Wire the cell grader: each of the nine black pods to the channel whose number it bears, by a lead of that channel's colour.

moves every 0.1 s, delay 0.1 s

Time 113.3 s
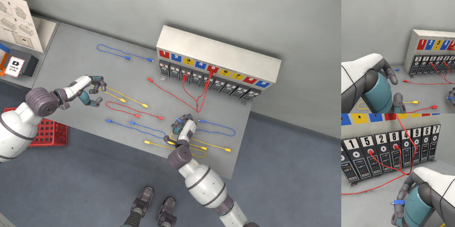C581 R502808294463580548581503558001t525541633i527570635m509554584e573768162 L419755313557580480476493403013t524466634i526418635m509446593e307716211

R508485487496513507500t501509497i502491496m500500497
R512488485495514508500t501510496i502490495m500500497
R514491484495515509500t501512495i502488494
R516494485496516510500t501513494i502487493
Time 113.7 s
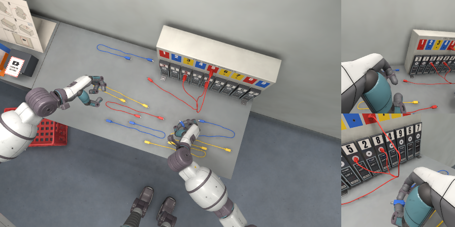C581 R506802288463579550589516542000t525542633i527570635m509555580e573769160 L419755313557580480476493403013t524466634i526418635m509446593e307716211

R517497488496516510500t501515493i503486492e496506491
R517499490496516510500t501516492i503484491e497505492
R518500492497516510500
R518502493497515510500
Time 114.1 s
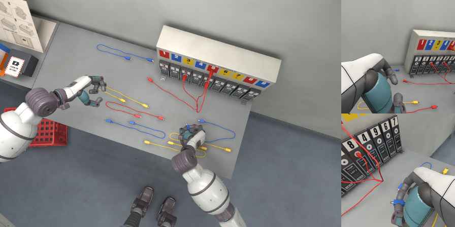C581 R513800283463576554593532519000t525542633i530570635m509555579e571772155 L419755313557580480476493403013t524466634i526418635m509446593e307716211

R519501495498515510500t502514493i500486491
R519501497498515510500t501510496i498490494m500501499
R520502500499515511500e494505495
R521502502499515511500t501512495i500488493e495504496
